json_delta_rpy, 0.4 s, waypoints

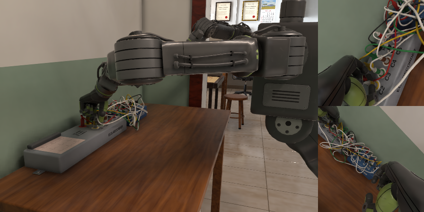R 417 -153 196, 1 0 -100, 97 25 1, 13, tips 17 27 106, 17 67 107, 6 43 74, -10 40 66, -21 40 59. L 586 182 61, 14 13 -98, -89 45 -6, 2, tips 18 -33 107, 19 -55 110, 7 -45 62, -10 -43 56, -22 -42 51. Base. Camera 33 881 333, 40 -89 -23, -91 -41 1

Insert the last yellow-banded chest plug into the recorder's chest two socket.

{"right": {"position": {"x": 1.1, "y": 0.1, "z": -0.4}, "rotation": {"roll": 0.0, "pitch": 0.2, "yaw": 0.0}, "grip": 0.13, "thumb": {"thumb_x": 0.0, "thumb_y": 0.1, "thumb_z": 0.0}, "index": {"index_x": 0.1, "index_y": 0.0, "index_z": -0.2}, "middle": {"middle_x": 0.0, "middle_y": 0.0, "middle_z": 0.1}, "ring": {"ring_x": 0.0, "ring_y": 0.0, "ring_z": 0.1}, "little": {"little_x": 0.3, "little_y": 0.0, "little_z": 0.0}}, "left": {"position": {"x": -2.4, "y": 1.3, "z": -17.9}, "rotation": {"roll": 0.3, "pitch": 1.1, "yaw": 0.0}, "grip": 0.00, "thumb": {"thumb_x": 2.5, "thumb_y": -18.7, "thumb_z": -12.1}, "index": {"index_x": 5.0, "index_y": 22.6, "index_z": -17.4}, "middle": {"middle_x": 0.0, "middle_y": 0.3, "middle_z": -0.1}, "ring": {"ring_x": -0.1, "ring_y": 0.3, "ring_z": 0.4}, "little": {"little_x": 0.7, "little_y": 0.8, "little_z": -0.1}}, "base": {"forward": 0.0, "left": -0.2, "turn_left": 0.0}}
